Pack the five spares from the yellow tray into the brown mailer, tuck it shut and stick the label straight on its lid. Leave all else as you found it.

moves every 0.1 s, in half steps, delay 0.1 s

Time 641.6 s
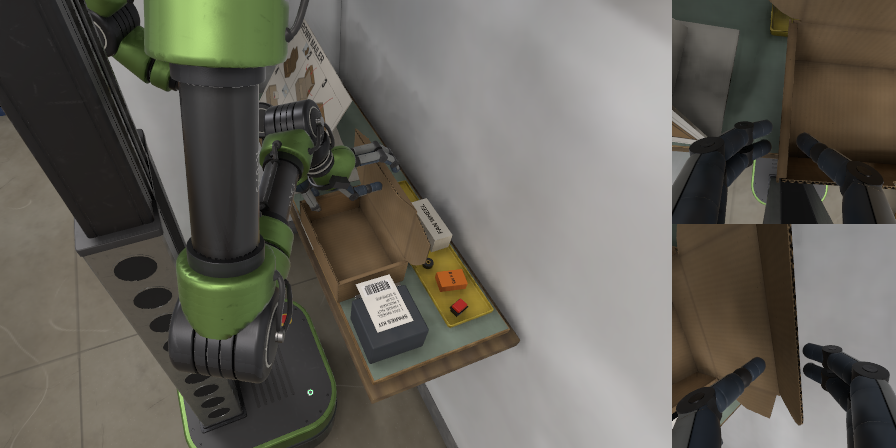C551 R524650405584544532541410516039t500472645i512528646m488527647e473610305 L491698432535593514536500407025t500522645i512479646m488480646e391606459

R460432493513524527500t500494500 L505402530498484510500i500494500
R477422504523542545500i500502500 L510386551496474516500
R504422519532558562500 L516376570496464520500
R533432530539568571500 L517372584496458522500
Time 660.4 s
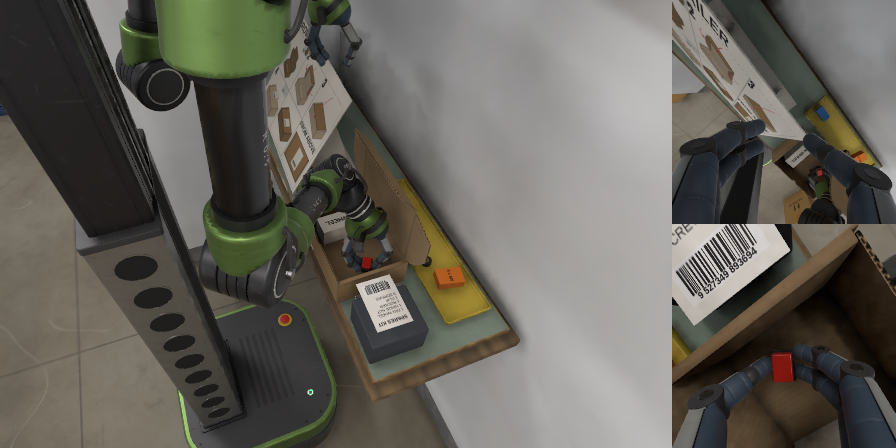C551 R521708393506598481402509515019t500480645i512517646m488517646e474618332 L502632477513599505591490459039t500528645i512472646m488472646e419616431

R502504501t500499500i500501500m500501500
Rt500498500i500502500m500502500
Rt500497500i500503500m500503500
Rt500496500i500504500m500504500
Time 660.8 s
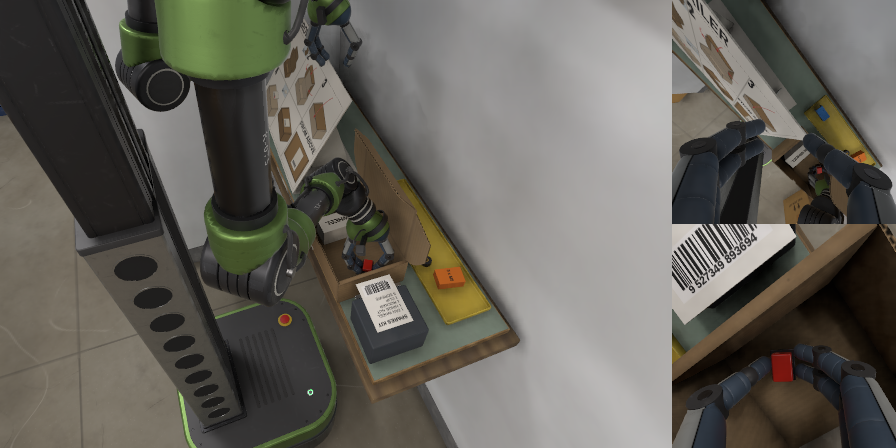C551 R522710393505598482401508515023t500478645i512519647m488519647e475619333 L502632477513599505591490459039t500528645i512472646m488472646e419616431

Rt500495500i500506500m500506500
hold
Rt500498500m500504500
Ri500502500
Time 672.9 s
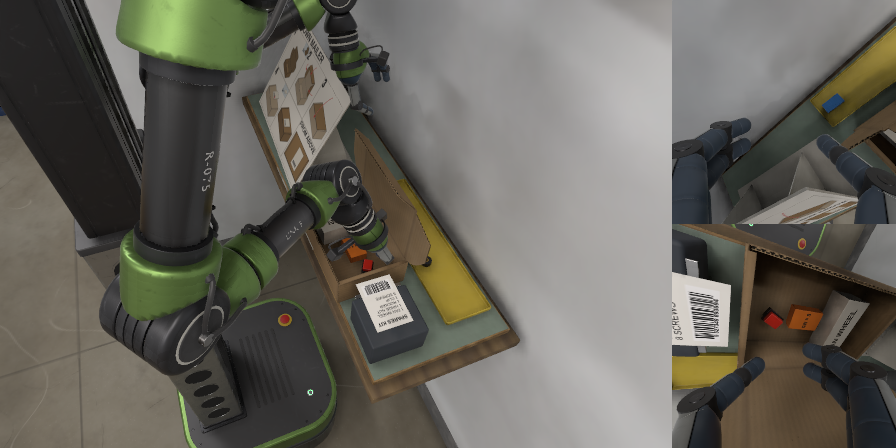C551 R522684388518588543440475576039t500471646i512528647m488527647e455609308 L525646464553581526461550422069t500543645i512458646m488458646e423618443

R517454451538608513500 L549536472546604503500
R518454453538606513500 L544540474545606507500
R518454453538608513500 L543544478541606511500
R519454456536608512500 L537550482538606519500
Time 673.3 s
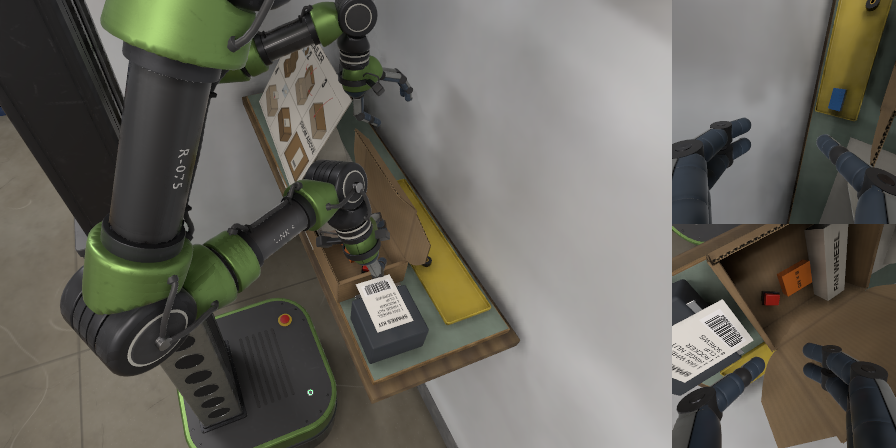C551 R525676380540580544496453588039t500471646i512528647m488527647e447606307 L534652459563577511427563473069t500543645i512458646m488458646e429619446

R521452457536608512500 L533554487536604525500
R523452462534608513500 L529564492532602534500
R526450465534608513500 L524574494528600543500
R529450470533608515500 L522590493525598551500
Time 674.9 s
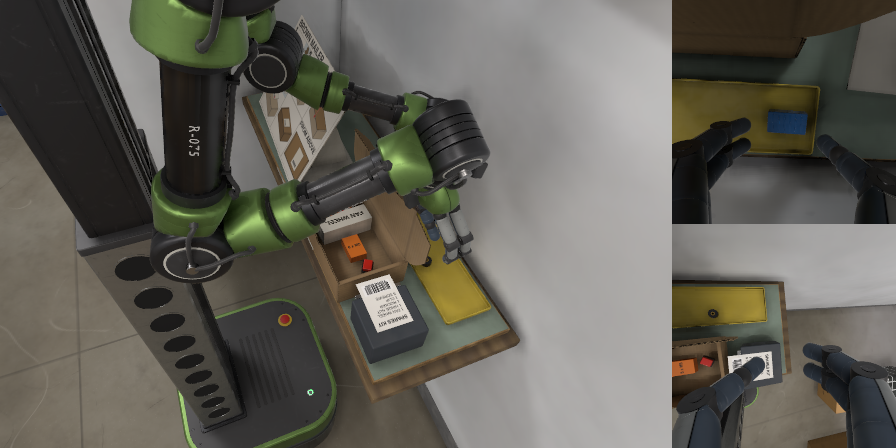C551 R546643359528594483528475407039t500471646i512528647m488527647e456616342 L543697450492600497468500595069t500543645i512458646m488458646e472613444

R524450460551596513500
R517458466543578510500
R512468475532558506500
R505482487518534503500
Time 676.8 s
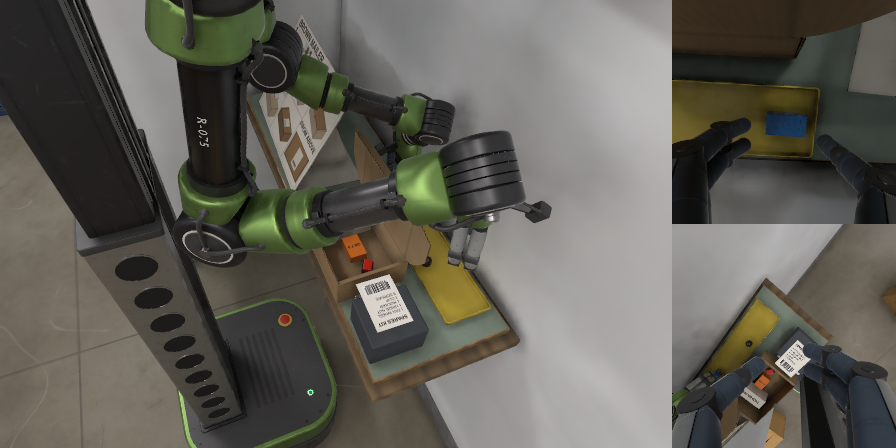C551 R552632351513599505461510409039t500471646i512528647m488527647e462618348 L542699450492600497467500594069t500543645i512458646m488458646e472613444

L496546505
L497542503
L496536500
L498526499
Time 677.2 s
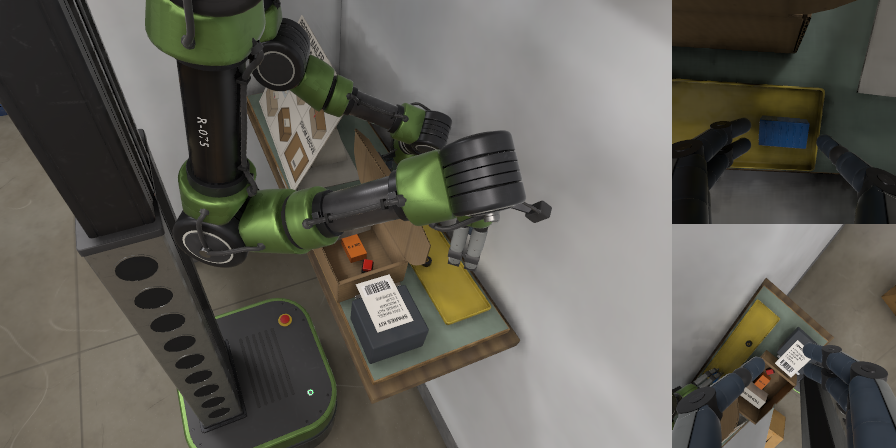C551 R552632351513599505461510409039t500471646i512528647m488527647e462618348 L542706451491600497467500594069t500543645i512458646m488458646e475612444

L498516499
hold
hold
Lt500496500i500504500m500504500
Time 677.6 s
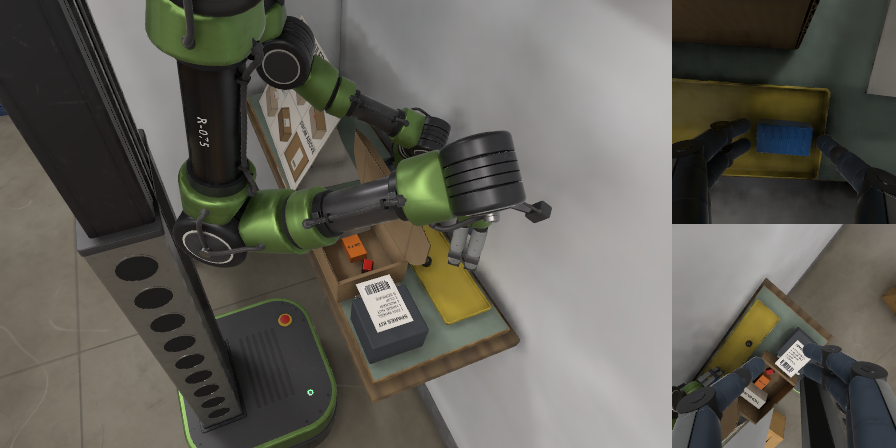C551 R552632351513599505461510409039t500471646i512528647m488527647e462618348 L542709451491600497467500594069t500543645i512458646m488458646e478611443

Lt500488500i500512500m500512500
Lt500488500i500512500m500512500
Lt500498500i500502500m500502500
Lt500494499i500504499m500504499
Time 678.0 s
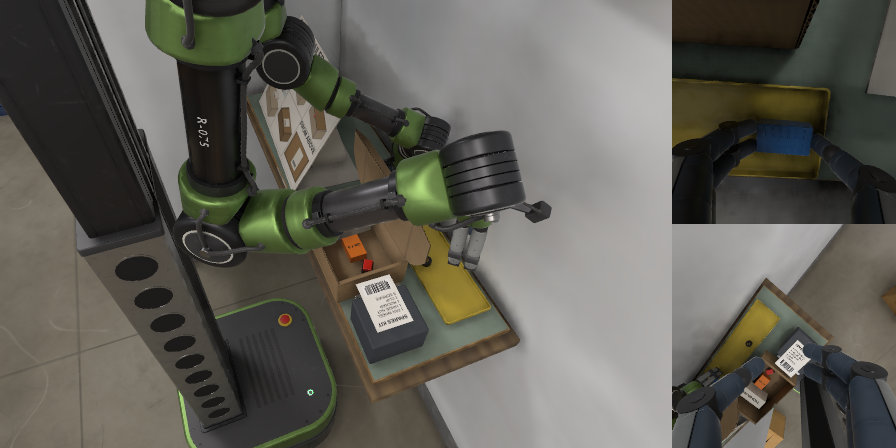C551 R552632351513599505461510409039t500471646i512528647m488527647e462618348 L542709451492600497467500594054t500536645i512465647m488465647e478611443

Lt500488497i500508498m500508498
L497496501t500484497i500511498m500511498
L497486501t500486497
L497474501t500485497i500513498m500513498
L497456501
L496442499
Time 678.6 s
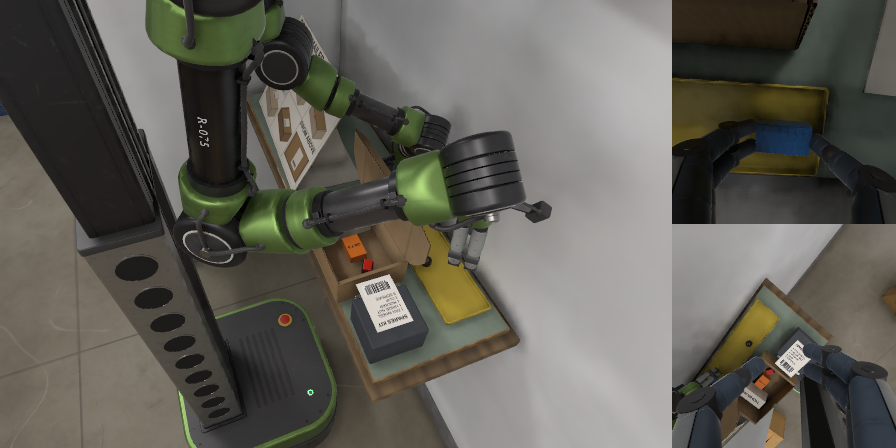C551 R552632351513599505461510409039t500471646i512528647m488527647e462618348 L542707451492600497467500594051t500534645i512466646m488466646e477611443

L496440499
L496450499
L497470501
hold
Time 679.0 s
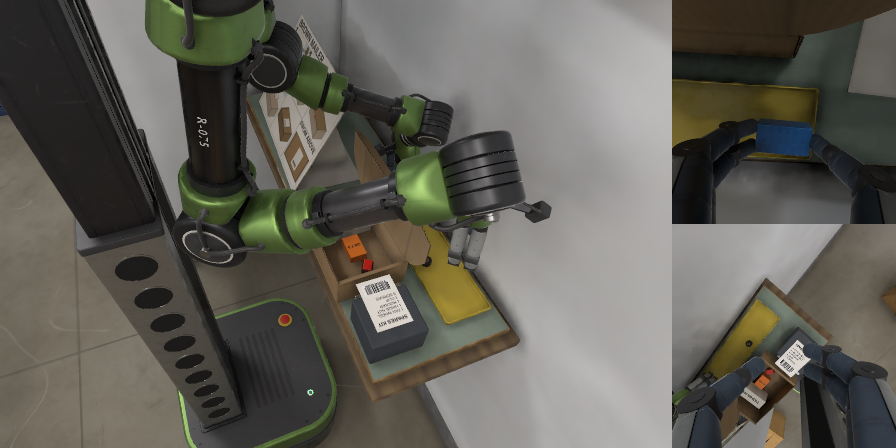C551 R552632351513599505461510409039t500471646i512528647m488527647e462618348 L542698451492600497467500594051t500534645i512466646m488466646e471613444

hold
hold
L498498499
hold
L499486497498500499500
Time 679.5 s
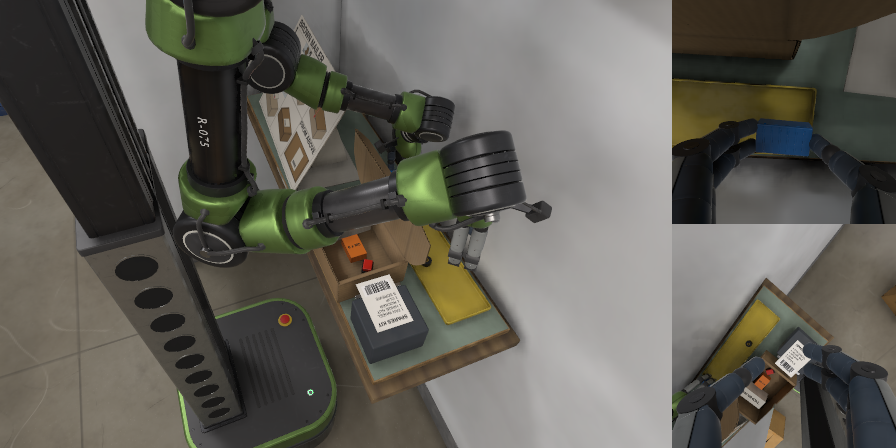C551 R552632351513599505461510409039t500471646i512528647m488527647e462618348 L542697451492600497467500594051t500534645i512466646m488466646e471614444

L500464496494502498500
L499430491488504493500
L496392481484506487500
L486364471481508478500
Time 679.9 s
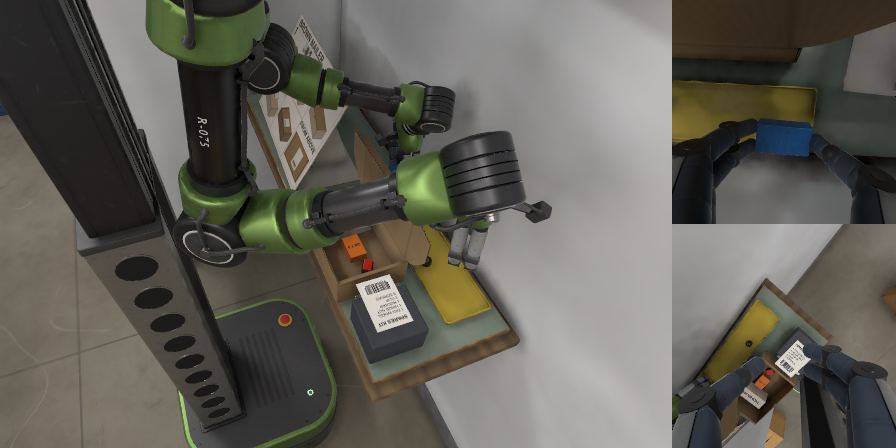C551 R552632351513599505461510409039t500471646i512528647m488527647e462618348 L543690450494600493468504595051t500534645i512466646m488466646e468614444

L472350461480510469500
L457348451481510460500
L446350447483512455500
L435356440484512453500
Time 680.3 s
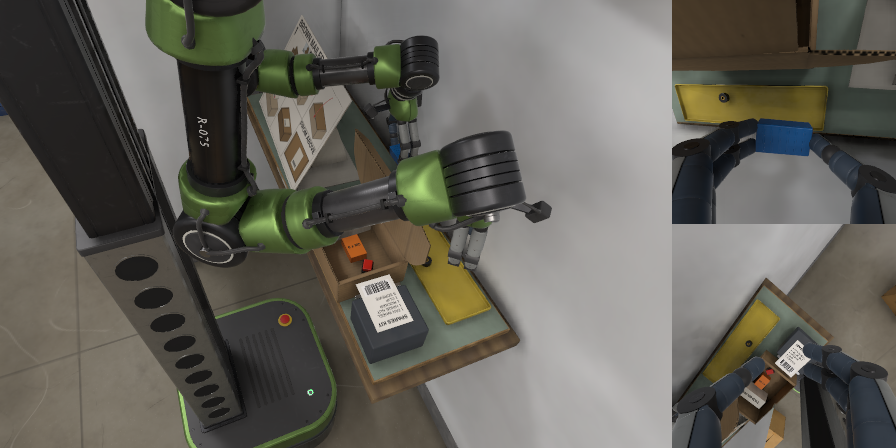C551 R552632351513599505461510409039t500471646i512528647m488527647e462618348 L539665443512598483475520595051t500534645i512466646m488466646e454618446

L427362435485514456500
L418372430484516459500
L409384424484518464500
L401414419483516472500
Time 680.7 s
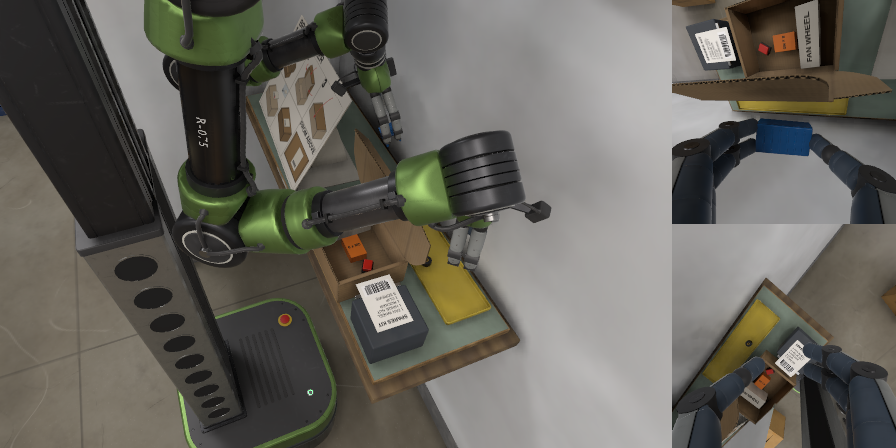C551 R552632351513599505461510409039t500471646i512528647m488527647e462618348 L529645433532591474488531594051t500534645i512466646m488466646e435619448

L395456410485514483500
L404512411488510498500
L421566416492504510500
L447610426496498520500
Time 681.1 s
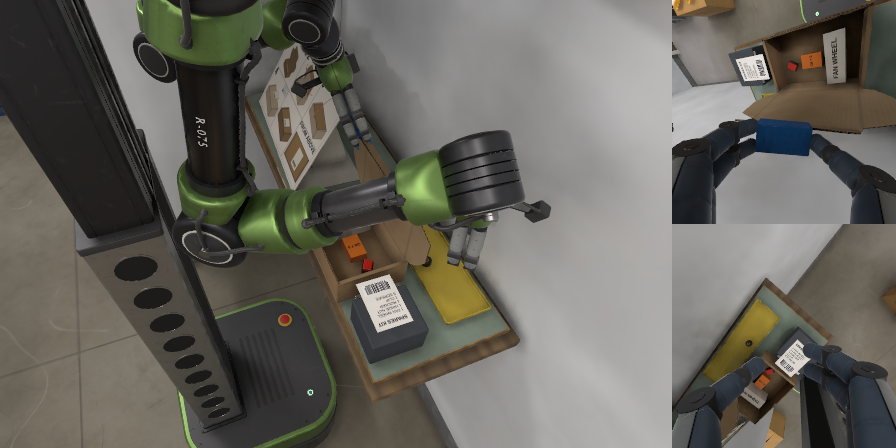C551 R551632351513599505461510409039t500471646i512528647m488527647e462618348 L511637417539585464499539592051t500534645i512466646m488466646e420617456

L472638435501494526500
L489652444506492528500
L500658451508490529500
L504660452512488530500
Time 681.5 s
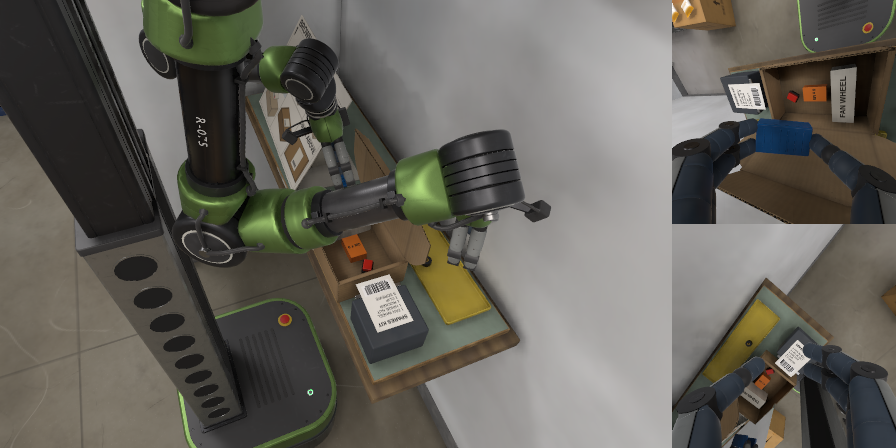C551 R552632351513599505461510409039t500471646i512528647m488527647e462618348 L507659406529590466491538592051t500534645i512466646m488466646e422617459

R498500499 L505660455517486534500
L505652455523482539500
L504640457532480545500
L502620462536478544500
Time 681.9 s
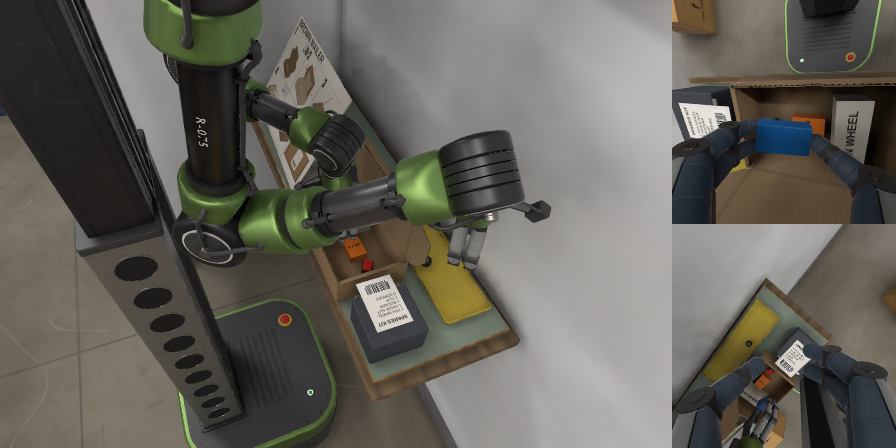C551 R552632351513599505461510409039t500471646i512528647m488527647e462618348 L507686399512597478476525594051t500534645i512466646m488466646e435619450

L498600473533482536500
L495580485525488525500
L493564497514494514500
L493548502
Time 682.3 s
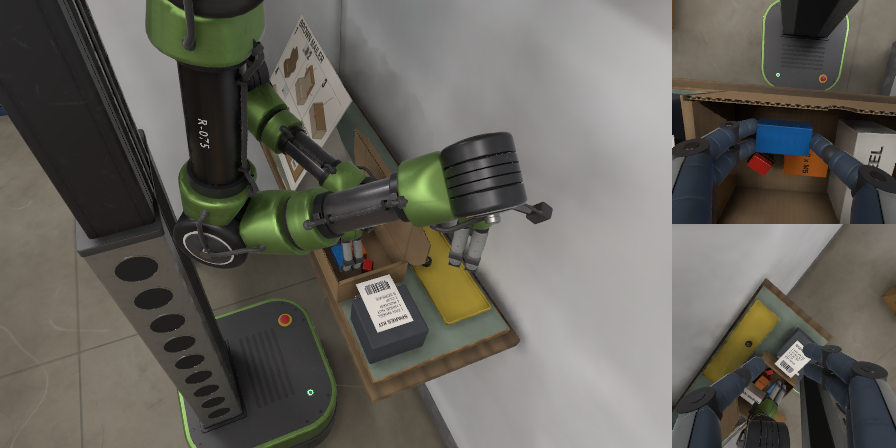C551 R552633351513599505461510409039t500471646i512528647m488527647e462618348 L507703395494600496464502593051t500534645i512466646m488466646e454617434

L494532504
L497518503t500493499i500506499m500506499
Lt500499500i500501500m500501500
Lt500501500i500498500m500499500
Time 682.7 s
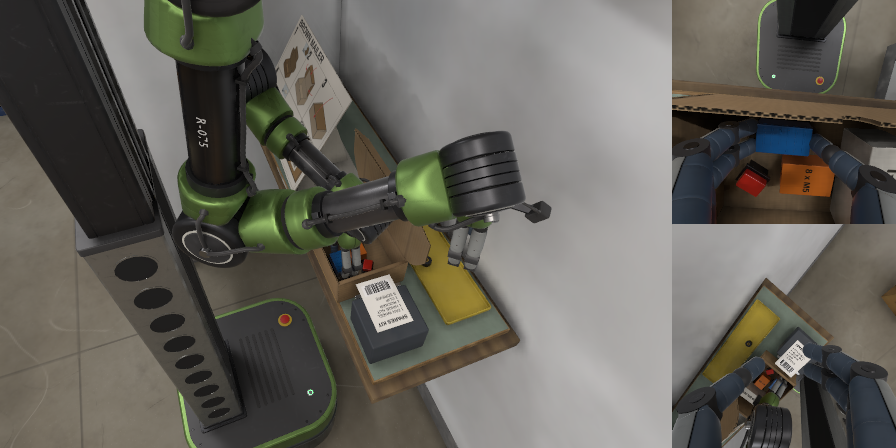C551 R552632351513599505461510409039t500471646i512528647m488527647e462618348 L507709395492600497464500593052t500534645i512466646m488466646e458616431

L498500499t500502500i500497500m500497500
Lt500503500i500496500m500496500
Lt500506500i500495500m500494500
Lt500506500
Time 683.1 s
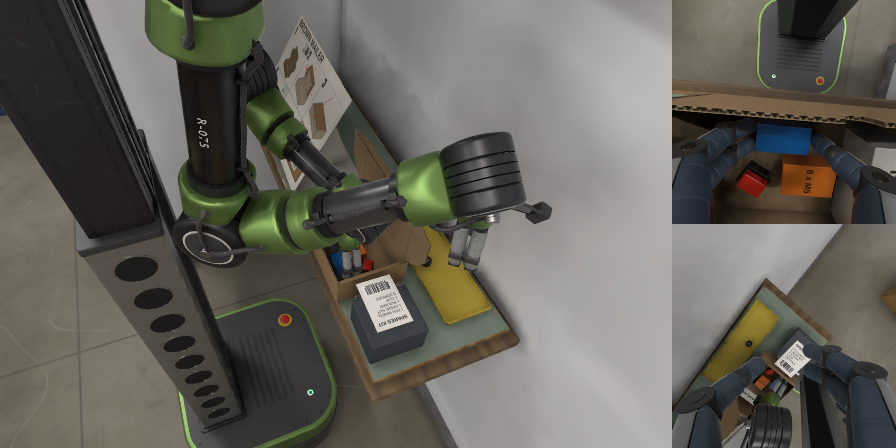C551 R552633351513599505461510409039t500471646i512528647m488527647e462618348 L507709395492600497464500593058t500537645i512462646m488462646e458616430

Li500497500m500497500
hold
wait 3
L497484501
L497468501498498499500t500495500i500504500m500504500
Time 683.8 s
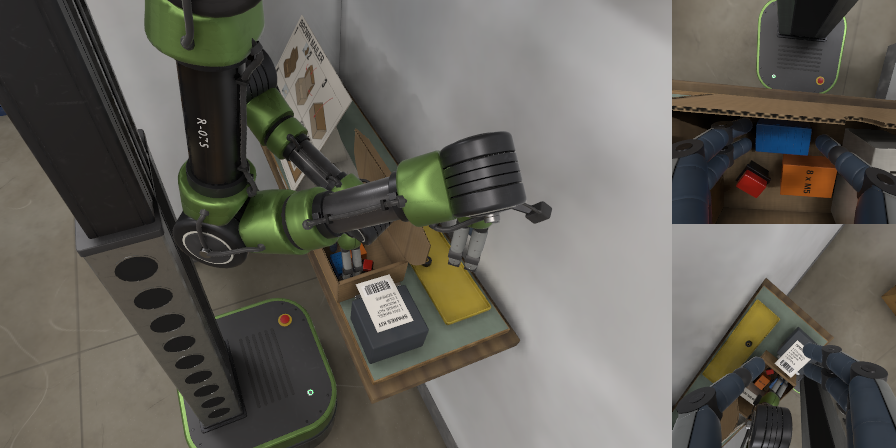C551 R552633351513599505461510409039t500471646i512528647m488527647e462618348 L507709395492600497464500593067t500542645i512459646m488459646e458616430

L501444498491496495500t500488500i500512500m500512500
L502426494482490486500t500488500i500512500m500512500
L502408488463476473500t500497500i500503500m500503500
L504394480447460464500t500496500i500503500m500503500
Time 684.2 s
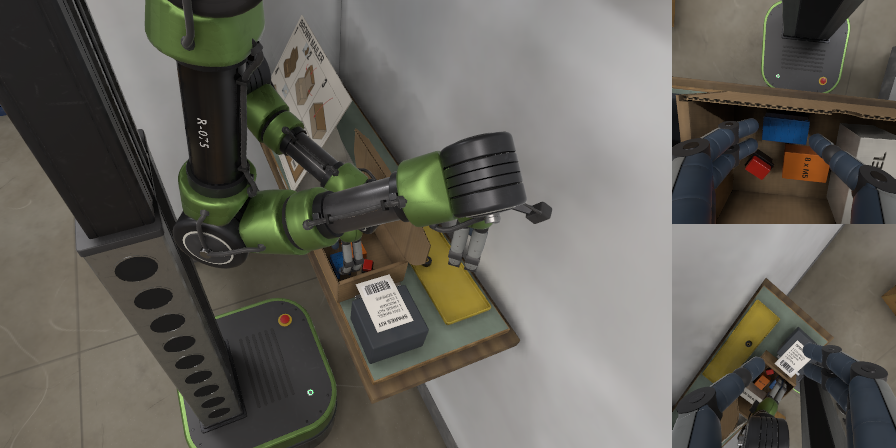C551 R552633351513599505461510409039t500471646i512528647m488527647e462618348 L507702394495600493462505592049t500533645i512467647m488467646e454617434

L504374474439442463500i500503500m500503500
L505354470440432468500m500503500
L507340466442424478500t500491499i500508499m500508499
L510334468447420488500t500499500i500501500m500501500
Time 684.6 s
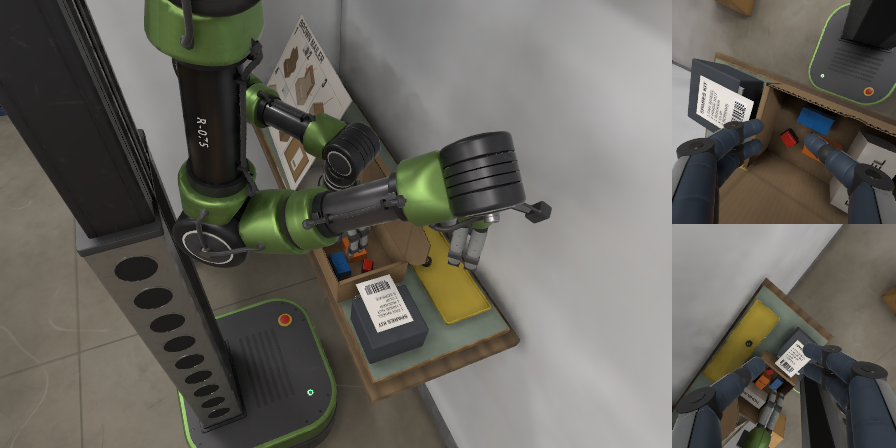C551 R552632351513599505461510409039t500471646i512528647m488527647e462618348 L509682390521592465443540572042t500530645i512471647m488471646e438619447

L519336469449416498500t500494499i500505499m500506499
L529342470450414506500t500503501i500499501m500499501
L549360478449410515500
L567382487448406523500
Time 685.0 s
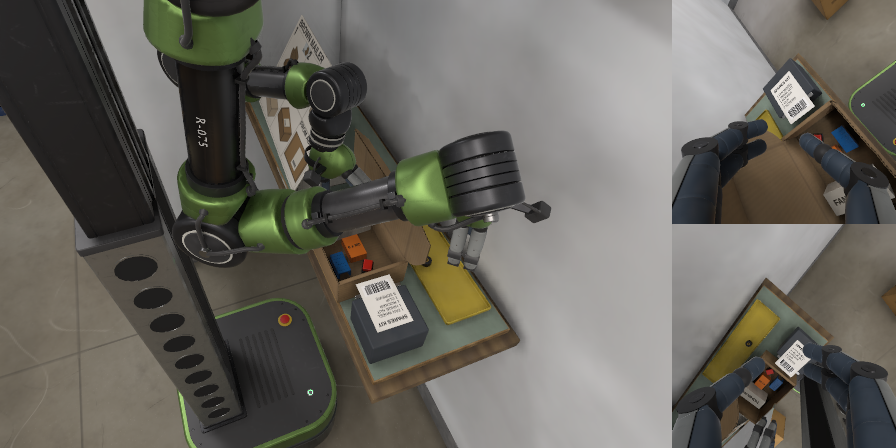C551 R552632351513599505461510409039t500471646i512528647m488527647e462618348 L513655384544578456422557524033t500525645i512475646m488475646e432619452

L587416497450402530500i500499500m500499500
L600450507450400534500
L613498514457400535500
L621538521461400534500
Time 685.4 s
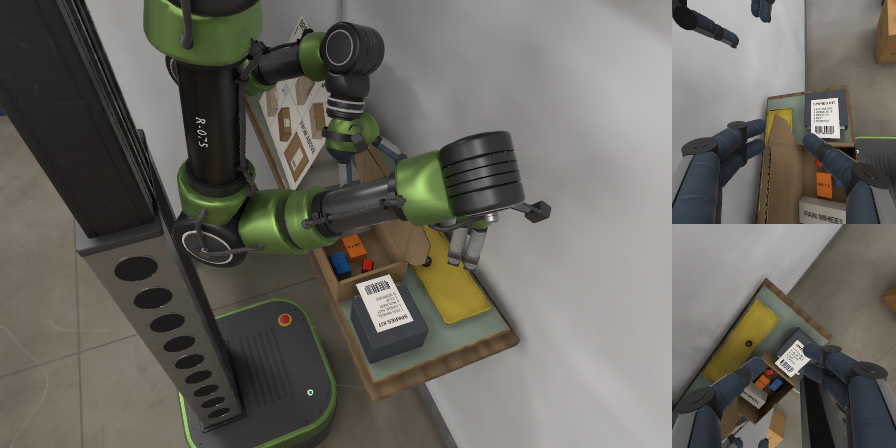C551 R552632351513599505461510409039t500471646i512528647m488527647e462618348 L526638383556574463418543463038t500528646i512473647m488473647e438619448

L621576526470402533500
L618600529474406535500
L606620531482412540500
L593634532486420546500
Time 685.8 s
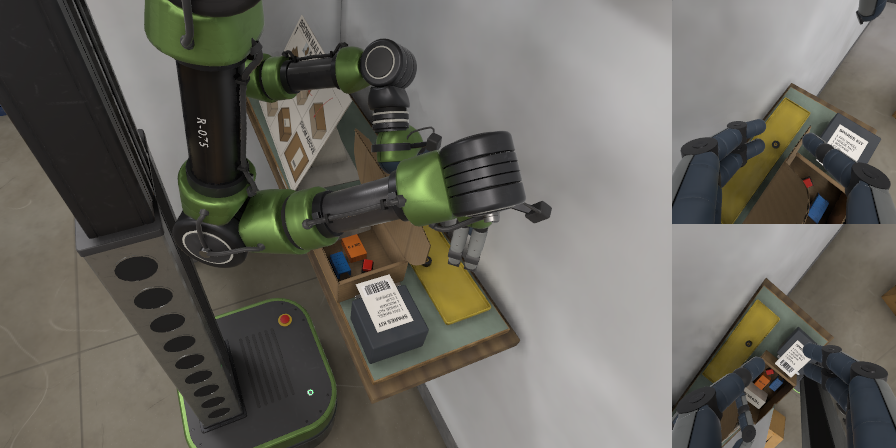C551 R552632351513599505461510409039t500471646i512528647m488527647e462618348 L547648387556580480447517417038t500528646i512473647m488473647e446619444

L568646529493434555500
L545654528498446561500
L515658527501460563500
L494654526505470560500
